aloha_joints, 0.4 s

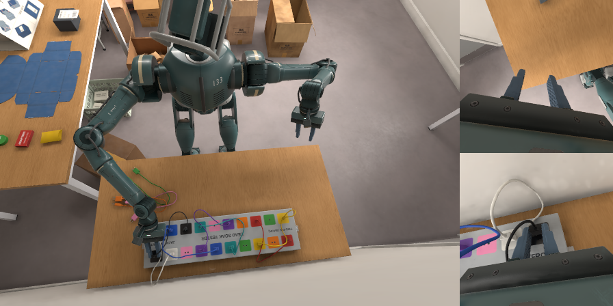R joints 92 36 -115 78 -132 38 71, 689 -233 80, 73 0 -68, 0 -100 0, 21. L joints 133 98 -101 136 -90 105 1, 315 397 256, 34 12 -93, -52 -80 -30, 42. Torso joints 308. Base. Camera 711 19 1045, -40 8 -91, 10 99 4
[2.325, 1.716, -1.769, 2.369, -1.567, 1.825, 0.009, 0.38, 1.613, 0.628, -2.015, 1.359, -2.298, 0.671, 1.247, 0.19, 0.308, 0.000, 0.000, 0.000]

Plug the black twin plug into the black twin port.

[2.324, 1.711, -1.771, 2.365, -1.567, 1.823, 0.011, 0.38, 1.585, 0.617, -2.014, 1.335, -2.313, 0.656, 1.255, 0.01, 0.308, 0.000, 0.000, 0.000]
